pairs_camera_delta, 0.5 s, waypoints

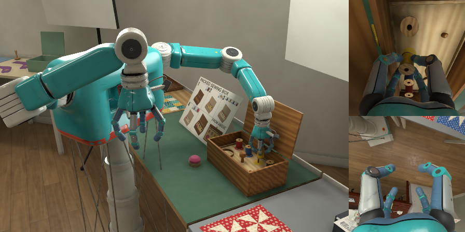R -82 48 771, 4 92 40, -9 40 -91, 65, tips 0 -40 123, 39 0 123, 0 39 123, -40 0 123. L 370 149 1397, 7 91 42, -36 41 -84, 26, tips 0 20 123, 20 0 123, 0 -19 123, -19 0 123. Base. Camera 825, -3 -92 -40

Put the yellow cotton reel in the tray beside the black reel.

R: position x=+0 y=+0 z=+0 rotation rx=-0.3 ry=+0.1 rz=-0.3 grip=-1 index index_x=+0 index_y=+0 index_z=+0 middle middle_x=+0 middle_y=+0 middle_z=+0 ring ring_x=+1 ring_y=+0 ring_z=+0 | L: position x=+0 y=-1 z=-2 rotation rx=+2.5 ry=-0.3 rz=+0.5 grip=-15 thumb thumb_x=+1 thumb_y=-15 thumb_z=-7 index index_x=-17 index_y=+0 index_z=-8 middle middle_x=+3 middle_y=+22 middle_z=-11 ring ring_x=+19 ring_y=+0 ring_z=-9 | base forward=+0 left=+0 turn_left=+0.0
